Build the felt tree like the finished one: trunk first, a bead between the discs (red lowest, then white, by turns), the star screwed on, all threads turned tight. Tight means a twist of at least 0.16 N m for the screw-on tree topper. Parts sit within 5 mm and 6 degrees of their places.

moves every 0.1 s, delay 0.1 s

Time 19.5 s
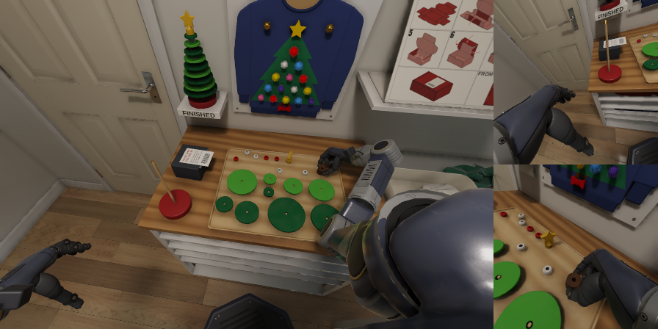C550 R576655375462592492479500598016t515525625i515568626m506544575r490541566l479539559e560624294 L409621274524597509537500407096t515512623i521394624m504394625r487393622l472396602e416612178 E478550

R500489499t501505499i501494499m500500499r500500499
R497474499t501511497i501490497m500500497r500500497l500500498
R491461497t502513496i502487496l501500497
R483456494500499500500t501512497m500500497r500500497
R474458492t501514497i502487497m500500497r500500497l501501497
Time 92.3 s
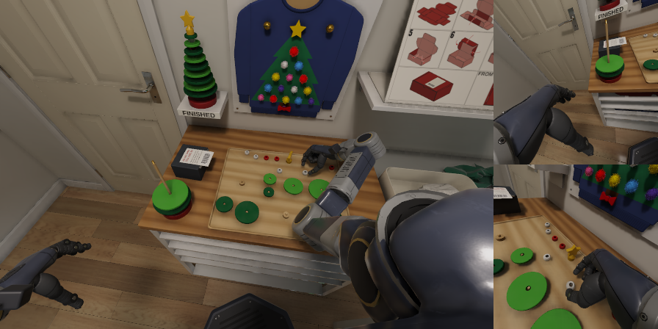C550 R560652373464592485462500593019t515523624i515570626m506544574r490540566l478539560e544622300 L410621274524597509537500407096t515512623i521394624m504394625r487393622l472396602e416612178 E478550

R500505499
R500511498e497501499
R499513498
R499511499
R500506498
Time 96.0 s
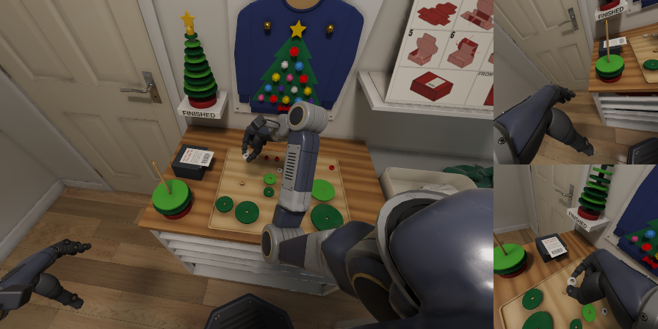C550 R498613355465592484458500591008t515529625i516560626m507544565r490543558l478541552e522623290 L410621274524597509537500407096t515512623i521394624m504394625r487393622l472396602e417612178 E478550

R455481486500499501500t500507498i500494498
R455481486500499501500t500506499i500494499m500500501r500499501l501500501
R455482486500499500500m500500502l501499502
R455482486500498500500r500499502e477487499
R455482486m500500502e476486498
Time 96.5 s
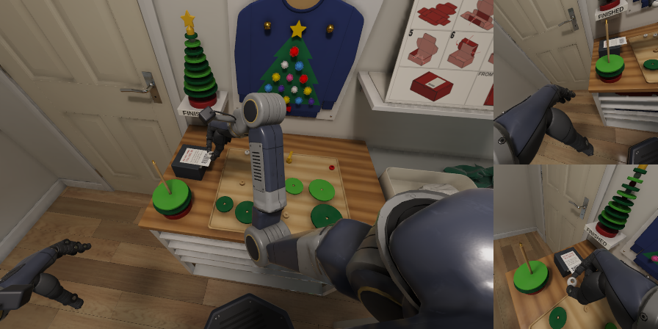C550 R473603347465592483456500590008t515529625i515561626m507544566r490542559l479541553e512619291 L410621274524597509537500407096t515512623i521394624m504394625r487393622l472396602e417612178 E478550

R455484486
R457488487
R466491489
R477494492
R489497496
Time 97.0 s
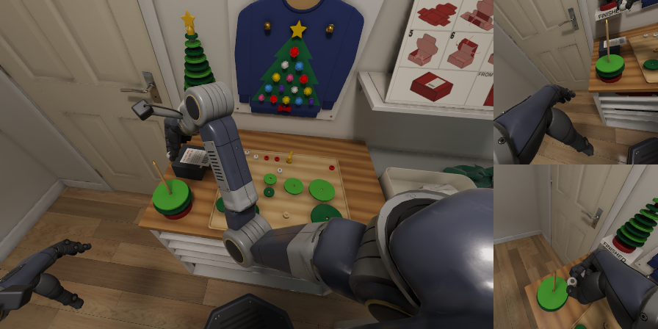C550 R449596341466592482455500589008t515529625i515561626m507544568r490541560l479540554e502612289 L410621274524597509537500407096t515512623i521394624m504394625r487393622l472396602e417612178 E478550

hold
hold
hold
R502500499
hold
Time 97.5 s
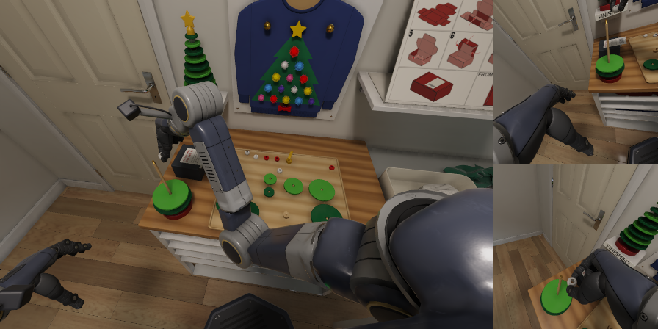C550 R446595340465592482455500589008t515529625i515561626m507544568r490541560l479540554e500612289 L410621274524597509537500407096t515512623i521394624m504394625r487393622l472396602e417612178 E478550

hold
hold
R502500500
R503500500
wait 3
R488499497
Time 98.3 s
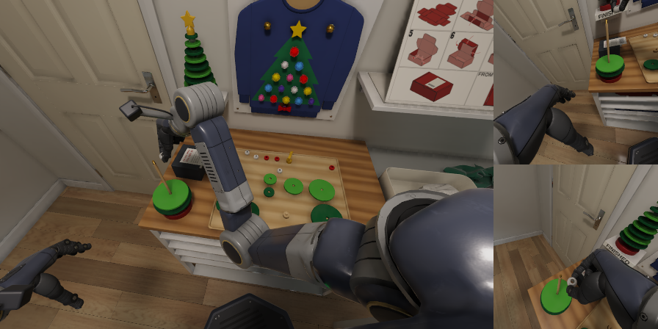C550 R446595340465592482455500589008t515529625i515561626m507544568r490541560l479540554e501612289 L410621274524597509537500407096t515512623i521394624m504394625r487393622l472396602e417612178 E478550

R476500496
R480502496
R491504497
R499507499
R502510500
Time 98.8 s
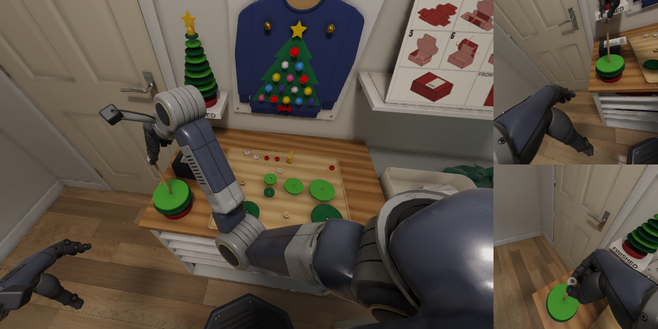C550 R438598338466592482454500589008t515529625i515561626m507544568r490541560l479540554e499611287 L410621274524597509537500407096t515512623i521394624m504394625r487393622l472396602e417612178 E478550

R502509500
R502507499
R501504499
hold
hold
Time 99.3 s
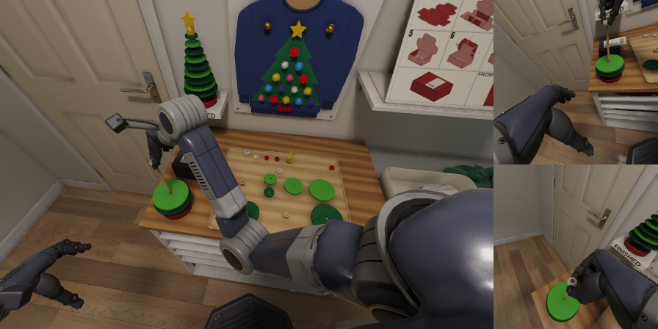C550 R438601339465592482455500589008t515529625i515561626m507544568r490541560l479540554e501613286 L410621274524597509537500407096t515512623i521394624m504394625r487393622l472396602e417612178 E478550

hold
R502510500
R502522500
R502533499
R501540499
R501543499
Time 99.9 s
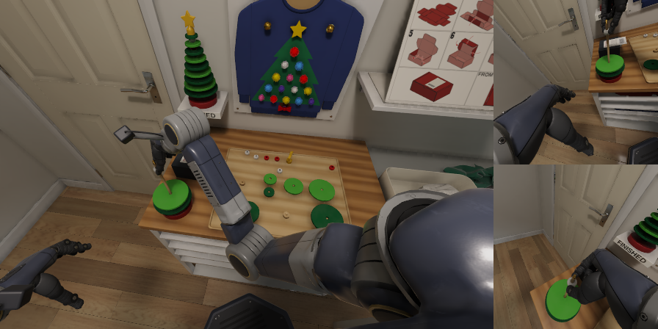C550 R438610339465592482454500589008t515529625i515561626m507544568r490541560l479540554e505618283 L410621274524597509537500407096t515512623i521394624m504394625r487393622l472396602e417612178 E478550

R501543499
R501542499
R502539500
R502529500
R501518499
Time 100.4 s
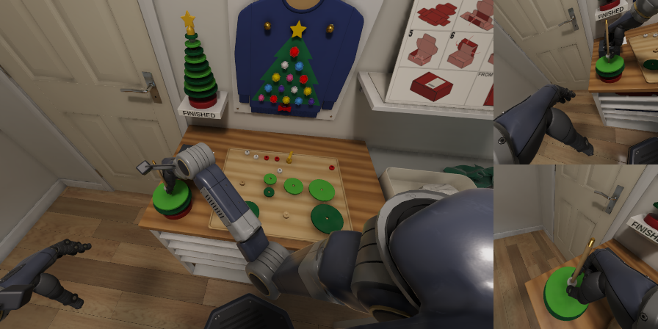C550 R438634339465592482454500589008t515529625i515561626m507544568r490541560l479540554e516626276 L410621274524597509537500407096t515512623i521394624m504394625r487393622l472396602e417612178 E478550

R501508499
hold
hold
Rt503495500i500502500l500500501
Rt503493501i500503501
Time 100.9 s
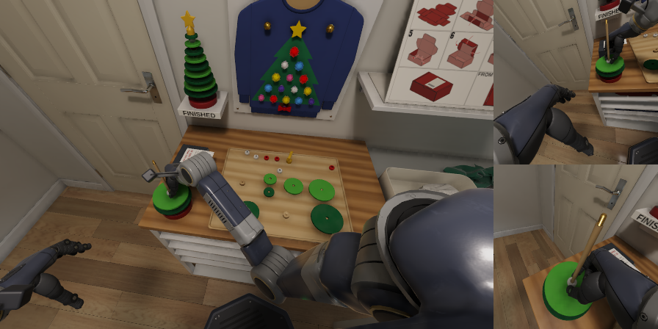C550 R438639339465592482455500589008t515529625i515561626m507544568r490541560l479540554e518627275 L410621274524597509537500407096t515512623i521394624m504394625r487393622l472396602e417612178 E478550

Rt502491501i500504501
Rt501491501i499504501
R501500499t501491501i499504501
Rt501491500i499504500
Rt501491500i499504500
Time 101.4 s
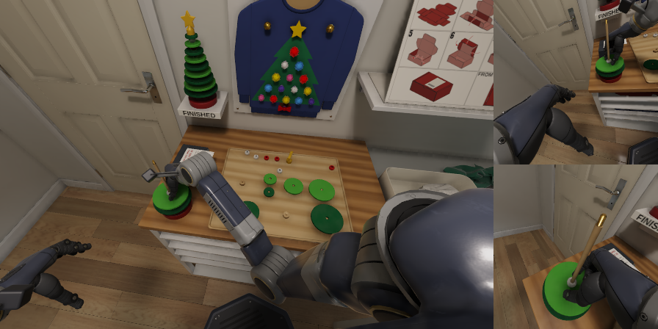C550 R438638339465592482455500589022t518518626i515565628m507544568r490541560l478540555e518627275 L410621274524597509537500407096t515512623i521394624m504394625r487393622l472396602e417612178 E478550

Rt501491500
Rt501491500i499504501
Rt500491499
Rt500491499i499504500
Rt500491498i499504500
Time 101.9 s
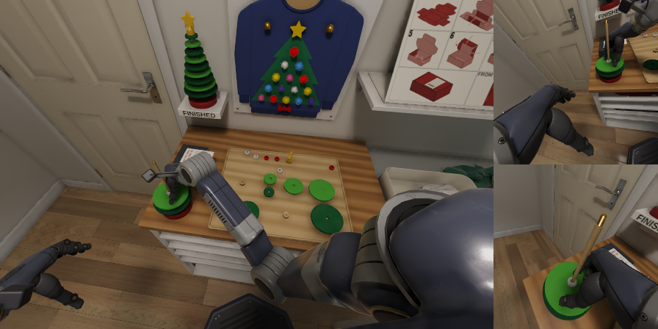C550 R438638339465592482455500589037t520504626i514569628m507544568r490541560l478540555e518627275 L410621274524597509537500407096t515512623i521394624m504394625r487393622l472396602e417612179 E478550

R502499500t502476494i498517500
R504495501i498517500
R507490503i498517499
R517486507t500496498i498516497
R528486511i503514497
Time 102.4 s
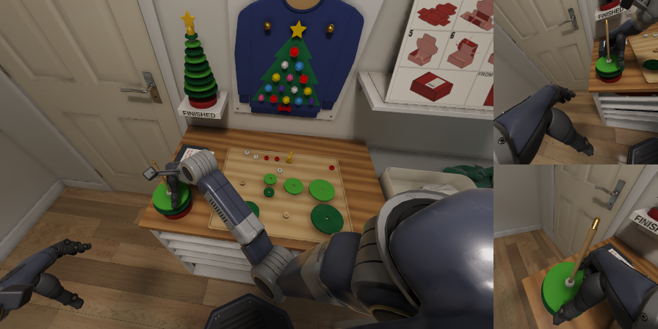C550 R439637339465592482455500589071t522479620i512586628m507544568r490541560l478540555e518627276 L410621274524597509537500407096t515512623i521394624m504394625r487393622l472396602e417612178 E478550

R538486512500501500500t500501501i507513498
R545487509500504500500i508511498
R548491503500509500500t500502501i506510498
R548495497500514499500i503510497
R548499493500517499500i502509496
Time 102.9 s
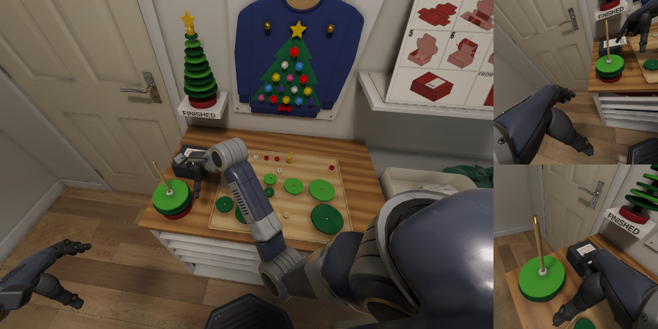C550 R460630344464592485461500592080t522480620i520605624m507544568r490541560l478540555e524629275 L410621274524597509537500407096t515512623i521394624m504394625r487393622l472396602e417612178 E478550

R548502490500518499500
R548503488499518499500
R549503488499518499500
R549503488500517499500
R548503488500517499500
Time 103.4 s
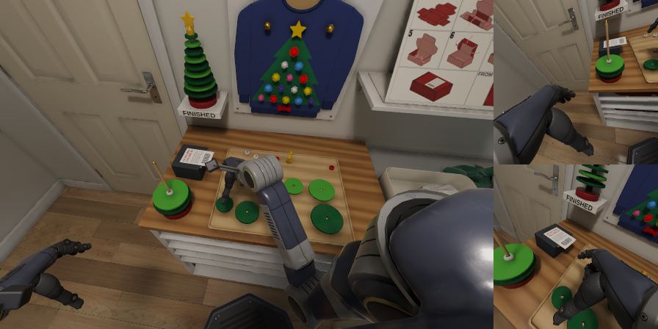C550 R486631340462593497494501600083t521481620i521614620m507544568r490541560l478540555e539633263 L410621274524597509537500407096t515512623i521394624m504394625r487393622l472396602e417612178 E478550

R548503489499518499500
R549503489499518499500
R549504489500517499500
R548504488500517499500e532491473
R548503488500517499500e529489474
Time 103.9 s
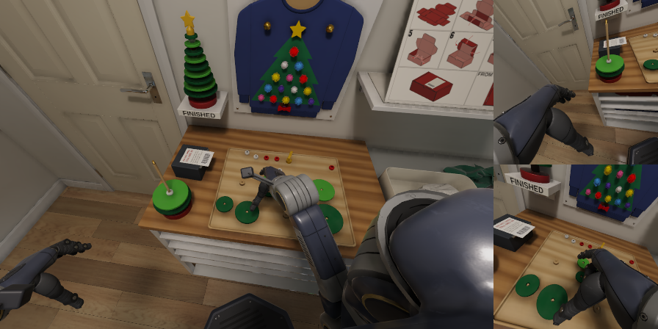C550 R513633334465593509527501596083t521481620i521614620m507544568r490541560l478540555e556632249 L410621274524597509537500407096t515512623i521394624m504394625r487393622l472396602e417612179 E478550

R548502488500517499500
R548503488500518500500
R547504489500518500500
R547504489499517499500
R546505489499517499500
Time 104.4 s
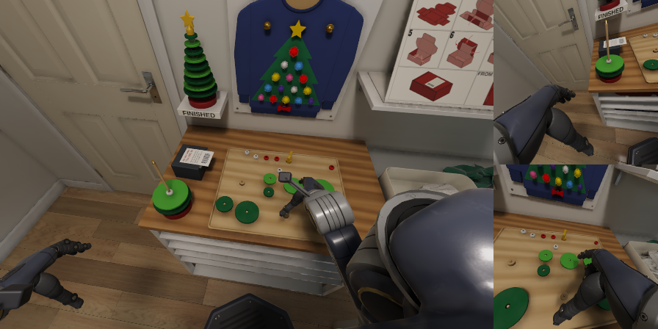C550 R539634328470593521558501581083t521481620i521614620m507544568r490541560l478540555e568624232 L409621274524597509537500407096t515512623i521394624m504394625r487393622l472396602e416612179 E478550

R542509490500518499500e503486477
R537514491500517499500e502486479
R535524492500511499500e502483477
R532531493e504480476
R522529495e503485483
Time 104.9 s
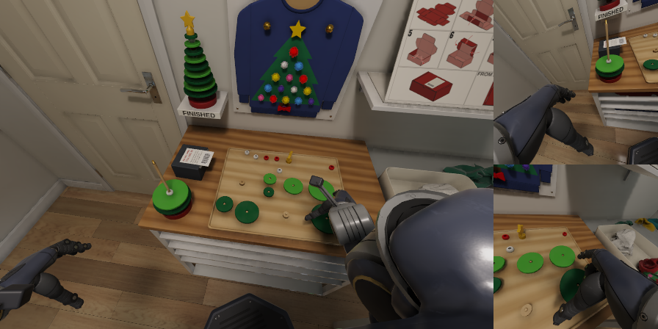C550 R562641324479594527579500561083t521481621i521614620m507544568r490541560l478540555e569615219 L409621274524597509537500407096t515512623i521394624m504394625r487393622l472396602e416612179 E478550

R512522497500500500500e501491491
R505513498
hold
R500500500
hold
